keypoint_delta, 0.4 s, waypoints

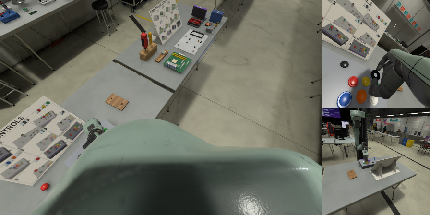R -381 714 204, -9 99 12, -68 -15 72, 17, tips 23 30 129, 23 80 131, 8 53 78, -13 51 69. Base. Camera 1616, 0 89 46, 100 0 0

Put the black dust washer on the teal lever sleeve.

R454491339478496527506497509t500503499i501495498m500500501r500500500 B500500500
